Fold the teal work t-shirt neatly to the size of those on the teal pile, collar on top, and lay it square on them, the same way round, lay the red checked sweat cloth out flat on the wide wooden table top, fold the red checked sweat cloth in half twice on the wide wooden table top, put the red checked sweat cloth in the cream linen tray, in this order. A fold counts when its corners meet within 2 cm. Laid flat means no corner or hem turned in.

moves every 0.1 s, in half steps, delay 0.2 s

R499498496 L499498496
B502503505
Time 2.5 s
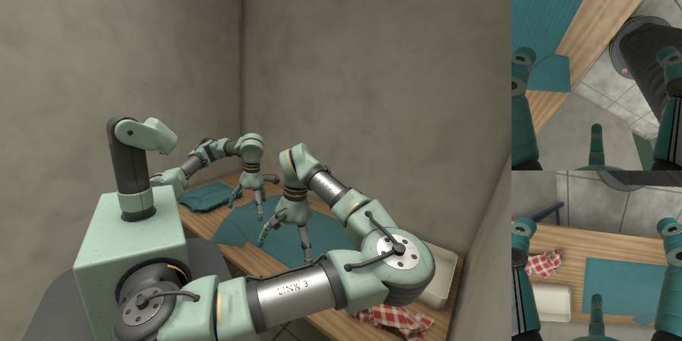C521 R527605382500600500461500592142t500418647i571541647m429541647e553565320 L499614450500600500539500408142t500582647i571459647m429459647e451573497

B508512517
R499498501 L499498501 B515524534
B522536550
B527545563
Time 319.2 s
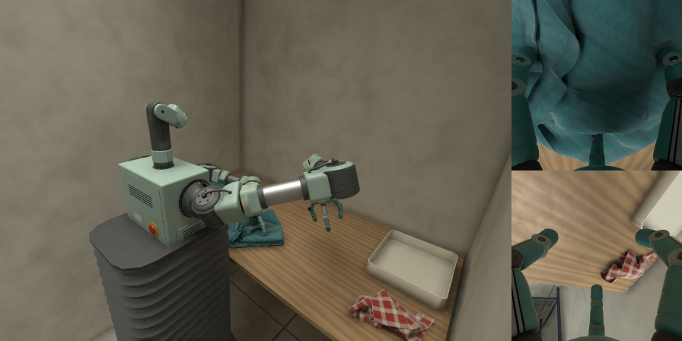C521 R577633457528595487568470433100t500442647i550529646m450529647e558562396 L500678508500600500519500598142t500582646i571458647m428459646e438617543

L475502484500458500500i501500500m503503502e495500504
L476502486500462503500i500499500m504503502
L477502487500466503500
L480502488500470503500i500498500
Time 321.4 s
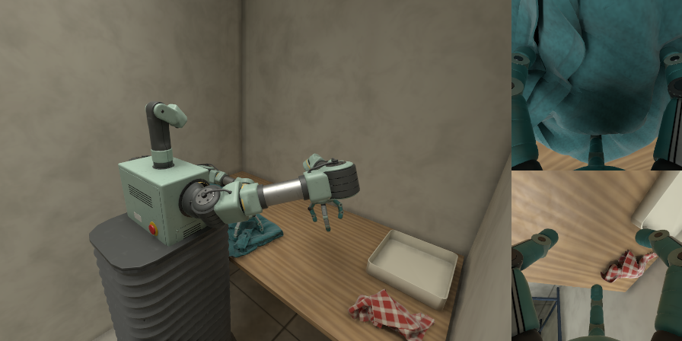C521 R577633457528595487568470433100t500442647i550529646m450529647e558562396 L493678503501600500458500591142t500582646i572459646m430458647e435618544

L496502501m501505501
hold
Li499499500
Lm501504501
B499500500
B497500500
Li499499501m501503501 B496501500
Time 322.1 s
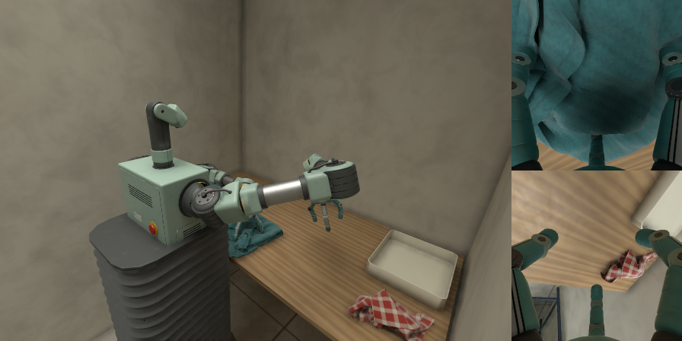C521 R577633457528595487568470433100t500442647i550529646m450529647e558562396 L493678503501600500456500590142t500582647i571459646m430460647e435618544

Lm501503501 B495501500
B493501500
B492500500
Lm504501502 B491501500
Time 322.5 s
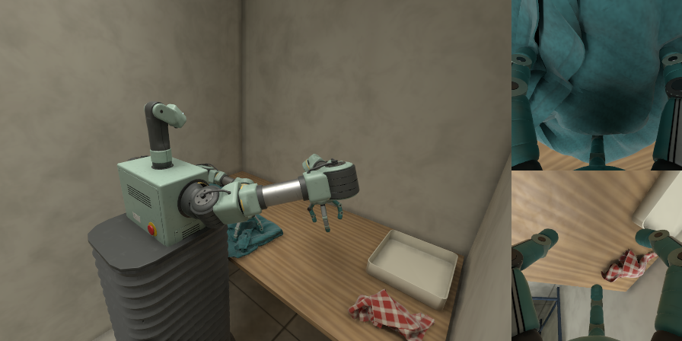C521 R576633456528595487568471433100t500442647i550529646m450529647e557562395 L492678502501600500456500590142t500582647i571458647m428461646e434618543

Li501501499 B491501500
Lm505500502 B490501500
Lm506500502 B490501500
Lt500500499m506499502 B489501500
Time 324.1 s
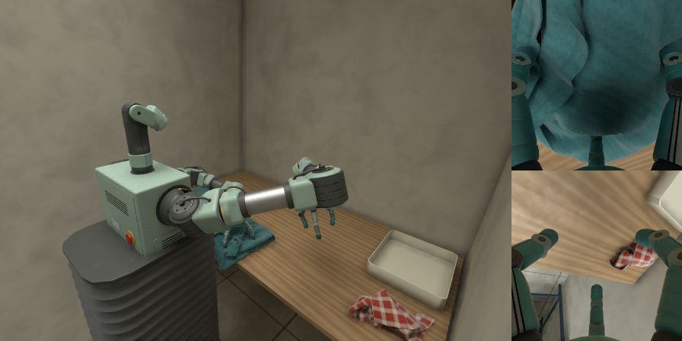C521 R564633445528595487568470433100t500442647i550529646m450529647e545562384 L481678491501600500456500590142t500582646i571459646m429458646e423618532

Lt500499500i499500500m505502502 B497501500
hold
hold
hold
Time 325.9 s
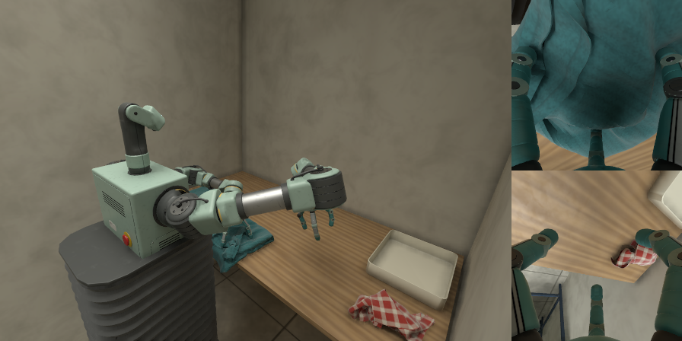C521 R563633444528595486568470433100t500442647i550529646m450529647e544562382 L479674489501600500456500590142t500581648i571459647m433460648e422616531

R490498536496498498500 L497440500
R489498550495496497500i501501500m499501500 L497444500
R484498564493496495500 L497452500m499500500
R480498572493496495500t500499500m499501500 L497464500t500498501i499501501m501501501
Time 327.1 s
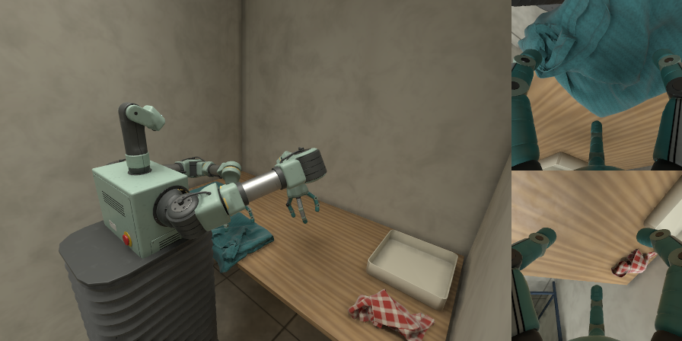C521 R556634472535591479570460440104t500440647i552530647m448530647e540558415 L482652485508599492447511584136t500576648i566462648m435462648e423606533

R450504560493496495500 L528460452481476482500t500500498i504498497m498499497
R446504558493496495500t500499500i501501500 L530464448481476482500t500498499i500500498m501501498
R444504555493494495500m499500500 L534466443481476482500t500498500i498501499m502501500
R440504553493494495500t500499500 L536470439481478482500t500496500i497502499m503502500
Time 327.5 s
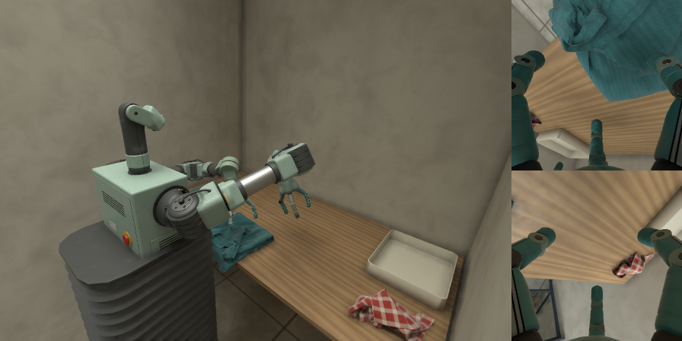C521 R549635482537589475570455444106t500439647i552530647m447531647e534559429 L487645477520596483438526574128t500571647i563464647m439464647e425610531

R439506551493494495500i501500500 L540472435481478482500i496502500
R438508547493496495500t500499500m499501500 L541476432481478482500t500492501i489506502m512507501
R444508539493496495500 L542480434482478484500t500502500i499500500m501501500
R451506531495498497500t500499500i501501500m499501500 L537486437483480485500t500499500i497502500m502501500
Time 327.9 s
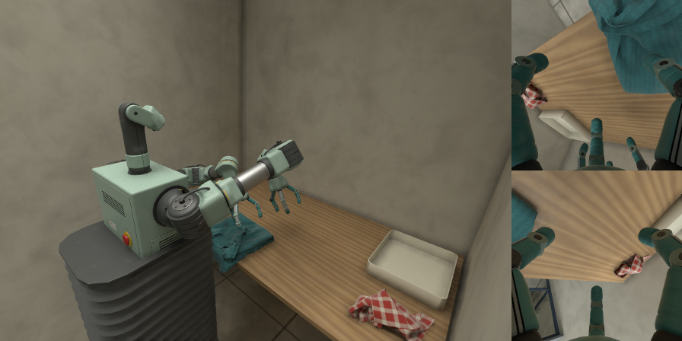C521 R539636491541587473570451449107t500438647i553531647m447531647e527559441 L494640467532592476432540562119t500567647i559466647m442466647e429615526

R461504521496498498500 L533490448487484487500t500499499
R470502514496498498500 L523492461491488492500t500496500
R482500506 L511494478t500493501i491505501m510506501
L503496490498498497500t500499500i500500499m500500499
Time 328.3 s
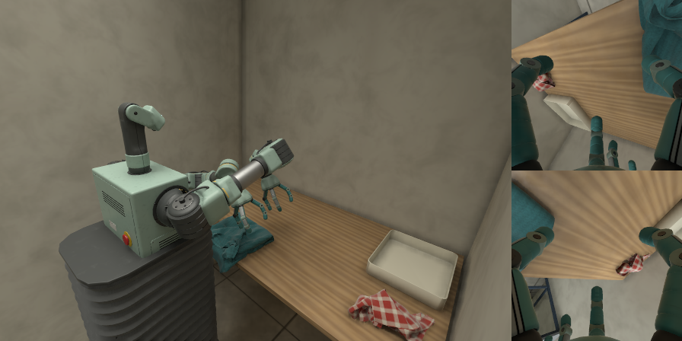C521 R532637497543585471570448451109t500437647i554531647m446531647e521560450 L500638457542586471430551550111t500564647i555468647m446469647e434620519

Lm498499500
Li504498499
hold
hold
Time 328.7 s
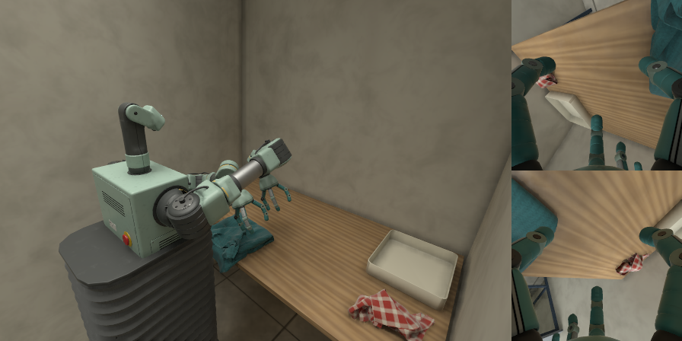C521 R530638498543585470570447452109t500437647i554532647m446531647e519561451 L501637455544585471430553548108t500562647i554469646m447469647e435622517

L499498498
hold
hold
R498498497 L497498500
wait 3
B500500501
B498498505
B495495512
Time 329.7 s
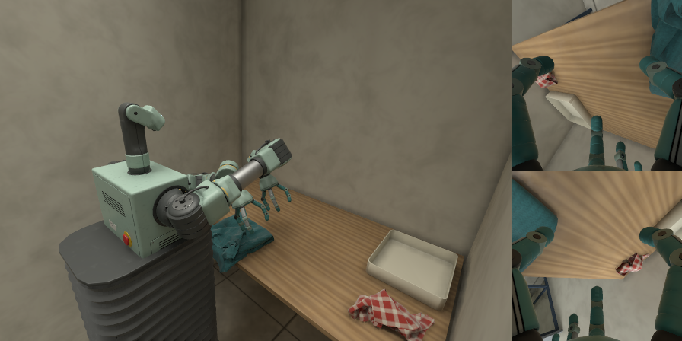C521 R530638497543585470570447452109t500437647i554532647m446531647e519561451 L502637455544585471430553548109t500563647i554469646m446469647e435622517

R498496497 B491491520
B488488528
B486485536
B483482544
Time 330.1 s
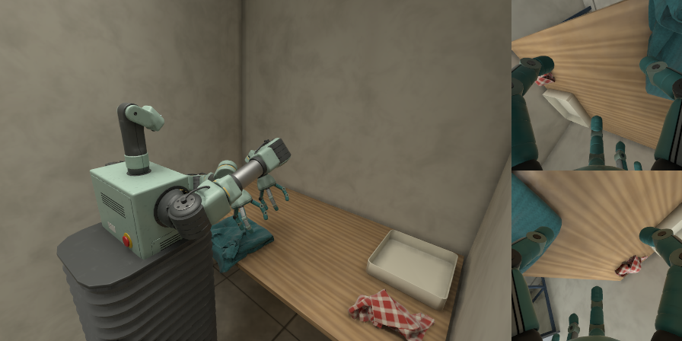C521 R527638499545585472572447455109t500437647i554532647m446531647e519561452 L500637456545585472428553545109t500563647i554469646m446469647e432622515

B480479551
B478476558
B476473564
B473471569
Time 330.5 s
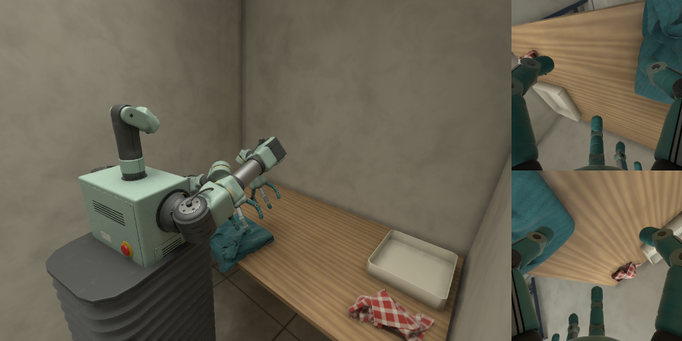C521 R518638503548585478577447465109t500437647i554532647m446531647e515561455 L496637457548585478423553535109t500563647i554469646m446469647e422622508

B471468574
B470466578
B469464582
B468464585
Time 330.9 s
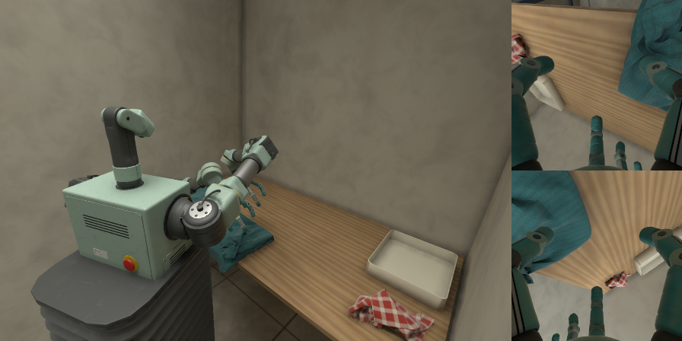C521 R501638507551585487583447481109t500437647i554532647m446531647e509561459 L489637457552585488417553519109t500563647i554469646m446469647e407622493

B467462588
B467461590
B466461591
B466461590
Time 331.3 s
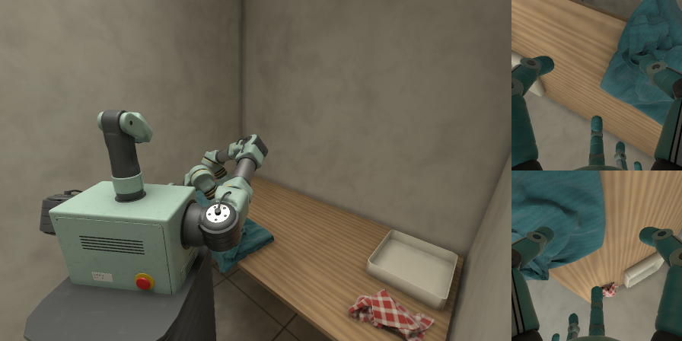C521 R481638507553585500585447501109t500437647i554532647m446531647e500561463 L482637456553585501415553499109t500563647i554469646m446469647e393622472

B466461589
B467462588
B468463586
B469464583
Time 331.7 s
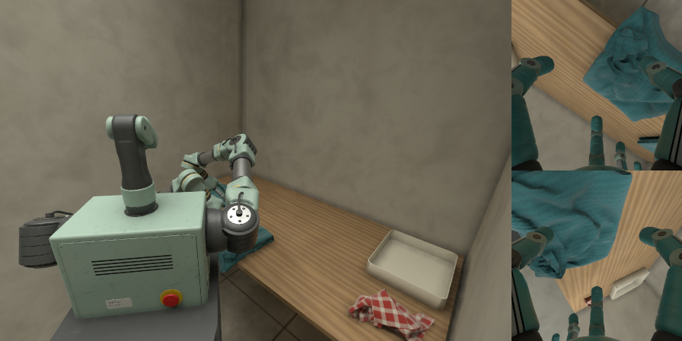C521 R461638502551585513582447522109t500437647i554532647m446531647e490561464 L474637453551585514418553478109t500563647i554469646m446469647e385622446

B470466579
B472468575
B473470570
B475473565
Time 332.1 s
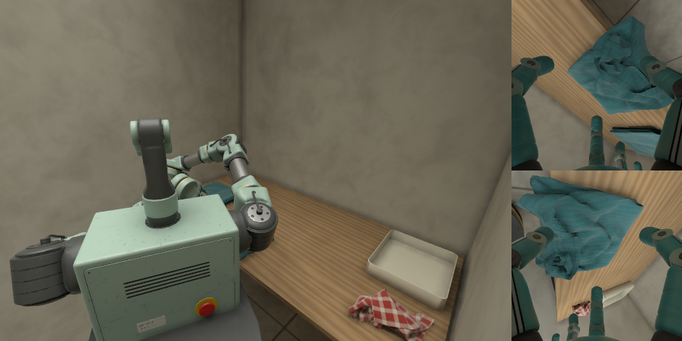C521 R444638494547585525575447540109t500437647i554532647m446531647e480561463 L468637448546585525425553459109t500563647i554469646m446469647e382622421

B477476559
B480478552
B482481545
B485484538
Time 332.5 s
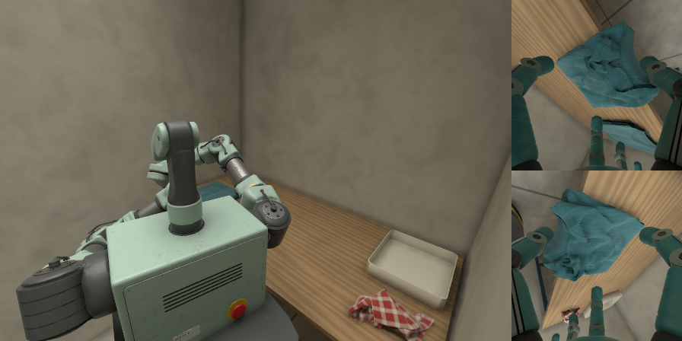C521 R432638484541585533566447553109t500437647i554532647m446531647e473561460 L464637444541585533434553447109t500563647i554469646m446469647e385622401

B488487530
B492491522
B495495514
hold
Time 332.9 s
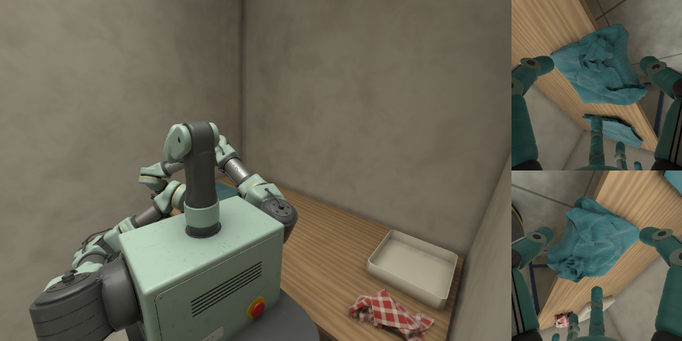C521 R426638478538585537561447560109t500437647i554532647m446531647e469561458 L462637442537585537439553440109t500563647i554469646m446469647e388622389

hold
hold
hold
hold
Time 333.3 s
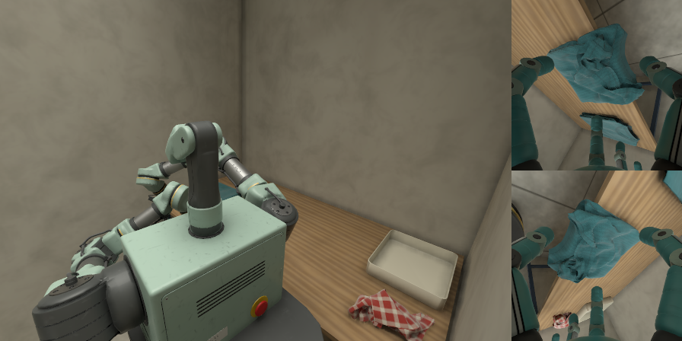C521 R425638477537585537559447561109t500437647i554532647m446531647e468561458 L461637441537585538441553439109t500563647i554469646m446469647e389622387

E498500
E482500
E452500
E418500
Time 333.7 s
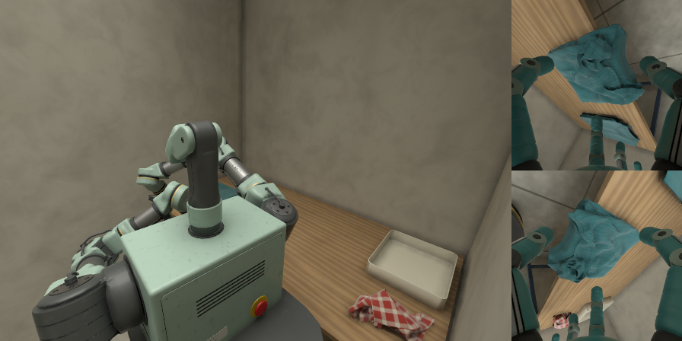C521 R425638477537585537560447561109t500437647i554532647m446531647e469561458 L462637441537585538440553439109t500563647i554469646m446469647e389622387

E393500
E388500
E404500
E437500
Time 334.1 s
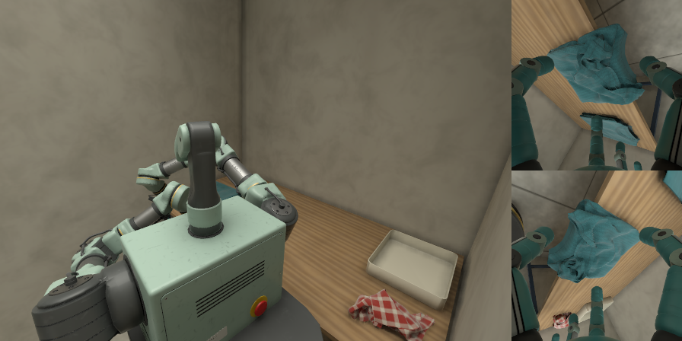C521 R425638477537585537560447561109t500437647i554532647m446531647e469561458 L462637441537585538440553439109t500563647i554469646m446469647e389622387

hold
hold
hold
hold
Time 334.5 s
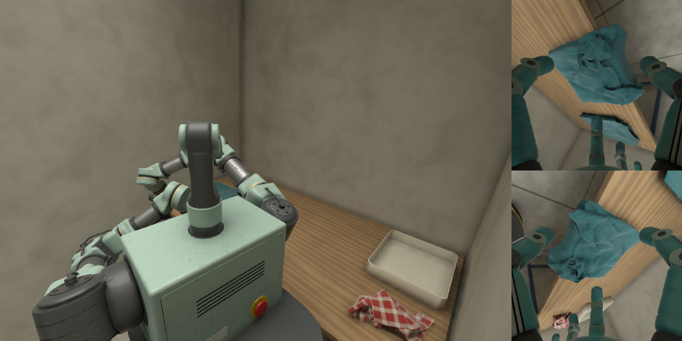C521 R425638477537585537560447561109t500437647i554532647m446531647e469561458 L462637441537585538440553439109t500563647i554469646m446469647e389622387

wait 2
R502504498502500498500t500498500i502501500m498501500 L500504498502500498500t500502500i502499500m498499499
R502512498507500495500t500497500i503501500m497502500 L502514498507500495500t500503500i502498500
R504524498511500489500i503501500 L504528497511500489500t500504500i503498500m496498500
R504534498516500486500t500497500i503502500m497502500 L504538497516500486500t500502500m497498500
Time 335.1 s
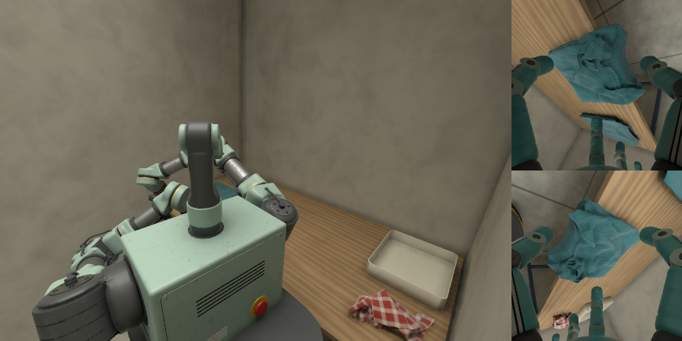C521 R425638477538585538559447560111t500436647i555532647m445532647e469561458 L462638441537585538441553440111t500564647i555468646m445468647e389622387

R504540498518500484500m498501500 L506544497518500484500t500504500i504498500m496498500
R504544498518500482500t500497500i503502500m497501500 L506548497518500482500t500502500m498499500
R504544498518500482500 L508550497518500482500t500504500i504498500m497498500
R504544500520500482500t500497500i503501500m497501500 L508550499518500482500
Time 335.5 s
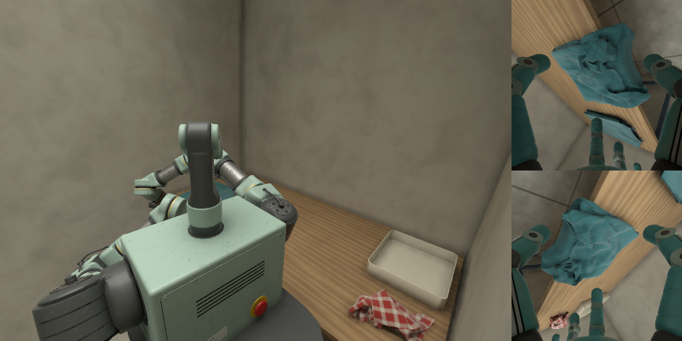C521 R426644478544578545555437555118t500433647i558534647m442534647e463564455 L463644441544578545445563445120t500568647i559466647m441466647e389632381

R506544501520500482500e457558475 L508548499520500482500t500504500i504498500m496498500
R506544501520500482500t500497500i503501500m497502500e462566477 L508548499520500482500i502499500m498499500
R506544501518500482500 L506550499520500482500t500504500i503498500m496498500
R506544501518500482500t500497500i502502500m497502500 L508550499518500482500
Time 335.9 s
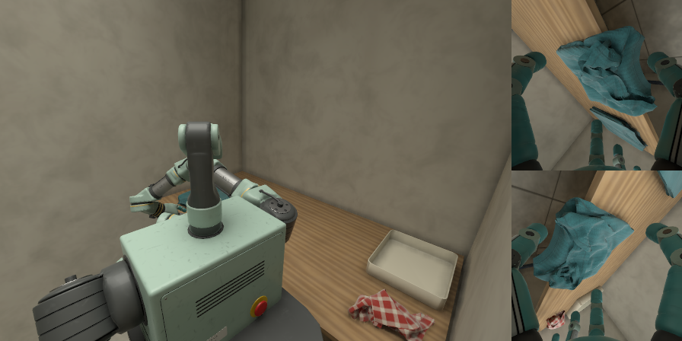C521 R427652478552567552547426548125t500429647i561535647m439535647e455571451 L464653442552568553453574452129t500572647i563464647m437464647e391647370

R506544501518500482500 L508550499518500482500t500504500i504498500m496498500
R506544501520500482500t500497500i502502500m498501500e467574470 L508548499518500482500
R506546501520500482500e472580468 L508550499520500482500t500503500i503498500m497498500e524536453
R506544501518500484500t500498500i503501500m498501500e476582469 L508548499518500482500t500502500e532544433
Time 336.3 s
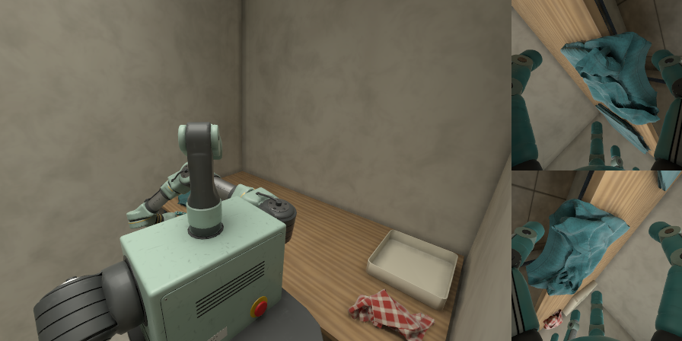C521 R428659479559555559539417539132t500426647i564537647m436537647e449581447 L466661442558556559461583460138t500577647i567462647m433462647e396659358

R506536501516500486500 L506540499516500486500t500504500i503498500m497498500
R504526500511498489500t500499500 L506530499512500487500
R508520501 L508522501
R511518505 L511520507504500497500
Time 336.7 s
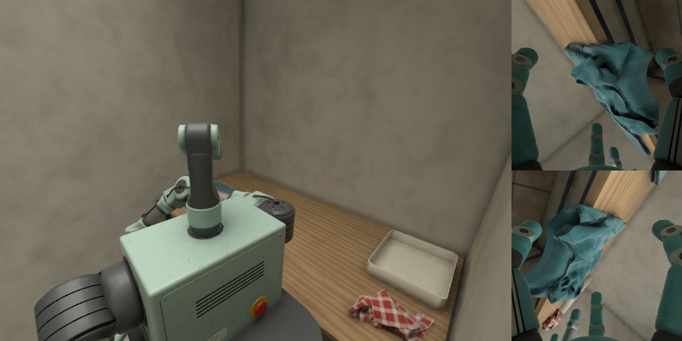C521 R429666480564543563531410531138t500423647i567538647m434538647e445593442 L467668442563544564469590469142t500581646i570459646m429459646e401667347

R518522514 L516522514
R524528521 L522528521
R527532525 L525532523
R527530525 L527532523
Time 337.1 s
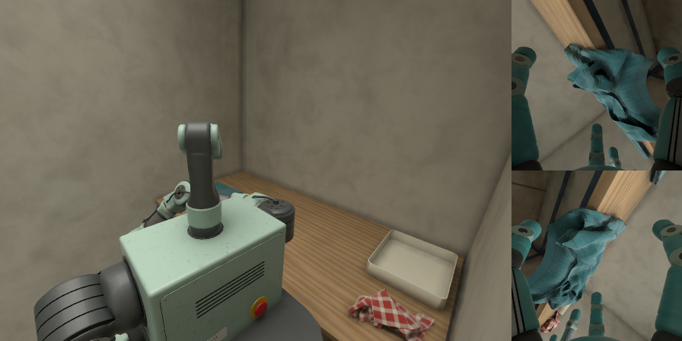C521 R430670481564541565529409529138t500423647i567538647m433538647e445598440 L469672444564541565471591471142t500583646i571459646m429459646e404669344

R529526526 L531526526e515494526
R531518528 L531520528e512490532
R533512530 L533512530e507486539
R534506532 L532506532e515488540
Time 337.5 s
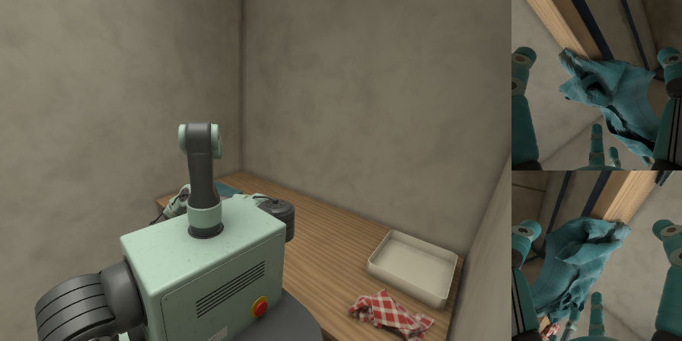C521 R435675486564541565529409529138t500423647i567538647m433538647e447602443 L473678448565541565471591471142t500583647i571459646m429459646e409670346

R536500535 L534500534e519488541
R536496533 L534496532e517486542
R531494528 L529494528e514486538
R524494521 L522492521
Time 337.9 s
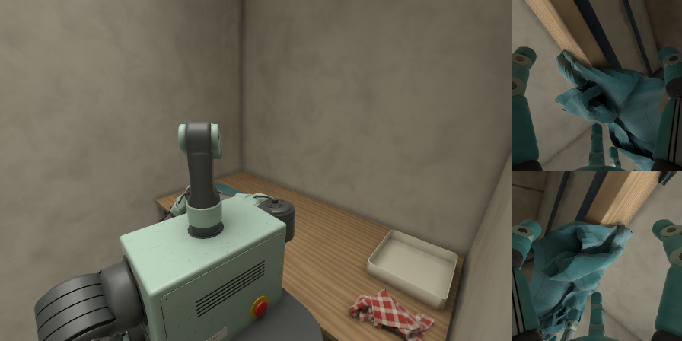C521 R440677491564541565529409529138t500423647i567538647m433538647e451602447 L479680454564541565471591471142t500583647i571459646m429459646e411668352

L515494512
R505494505
hold
hold
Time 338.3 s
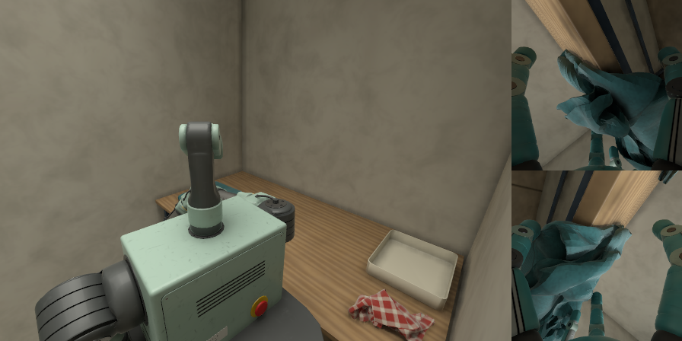C521 R444677495564541565529409529138t500423647i567538647m433538647e455601451 L482679458564541565471591471142t500583646i571459646m429459646e414667357

hold
R500492496t500503500i498499500m502499500 L498492496t500497500i497501500m503501500
R498488496t500506501i494497502m506497502 L498486496t500494502i493504503m507504503
R499486494t500503500i498499500m502499500 L497482496500500502500t500497500i497502500m503502500
R499486494t500503501i495497501m505497501 L497480496t500494502i492505503m508505503
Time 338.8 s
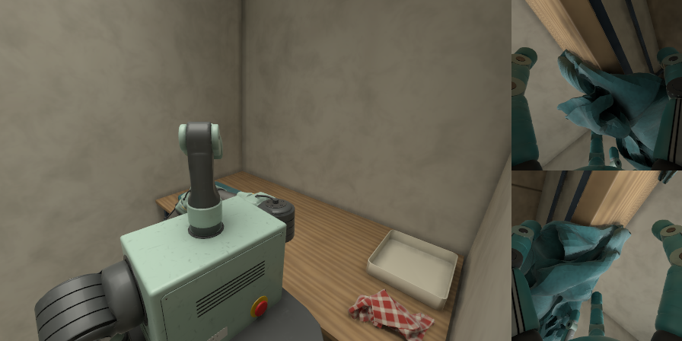C521 R444676495564541565529409529135t500425647i566538647m435538647e455601451 L482679458564541565471591471142t500581647i569460647m431460647e414667357

R499486494t500512502i483490503m517490503 L497482496498500502500t500482503i477514504m523514504
R498484496t500502499i498499499m502499499 L497482496t500478503i471517503m529516503
R498484496500500502500t500500499i501501498m499501498 L499482494t500502498i504497497m496497497
R498484496t500498498i503502497m496502497 L497482494t500509496i512493495m488493495
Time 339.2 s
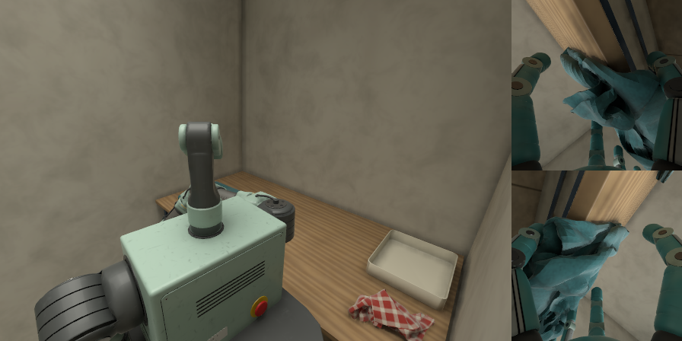C521 R444674494564541565529409529112t500434649i555532649m446531649e455599451 L482676457564542565470591471110t500567650i553470651m447470651e413666358

R499484494t500502500m501500499 L497482494t500508497m487493496
R499486494t500505500i497498500m503498500 L497480496500500502500t500496499i498501499m501501499
R499486494498502500500t500507501i494496501m506496501 L498480496t500479500i477513499m523513499
R498486496t500514500i484491501m515491501 L498480496t500494499i497502499m502501499
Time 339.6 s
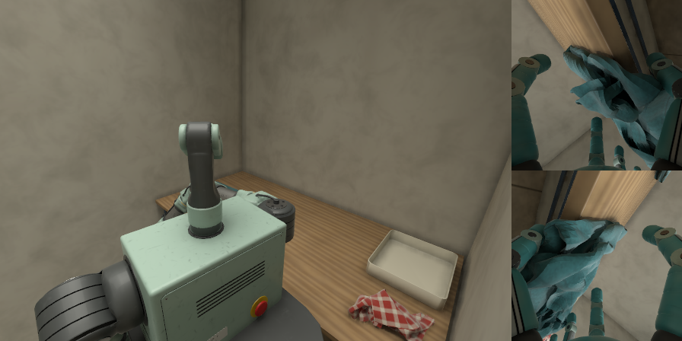C521 R443672494564542565530409530116t500433647i557533647m443533647e455597452 L481673457564542564470591470120t500570647i558467647m442467647e412666358

R498484496498500502500t500502500i497498500m503498500 L498482496498500500500t500497499i501500499m499499499
R498484496t500499499i499500499m501500499 L498482496i507496499m493496499
R500484496t500498499i503502499m497502499 L498482498
R500486496t500502499i499499499m501499499 L498482496500500502500t500498500i498501500m502501500
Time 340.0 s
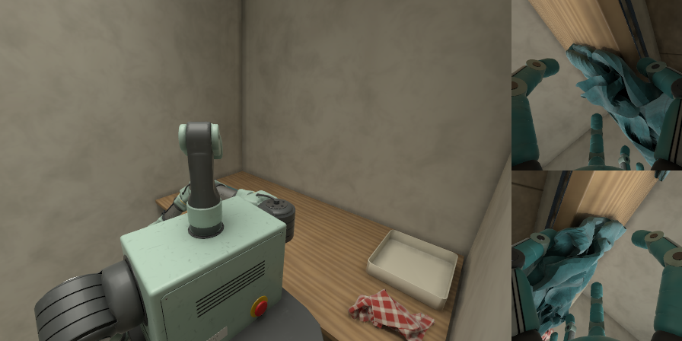C521 R443670494564543564530410531097t500441647i548528647m452528648e455595452 L481671456564543564470590470102t500560647i550471647m449470647e411665359

R500488496t500503500i499499500m501500500 L498484496t500496500i496502500m503502500
Rt500508500i490494500m510494500 L498488496500500502500t500491500i489506500m510506500
R498494496500500502500t500504500i497498500m503498500 L498494496t500499500i499500500m501500500
Rt500506500i493496500m506496500 Lt500492500i489506499m511506499
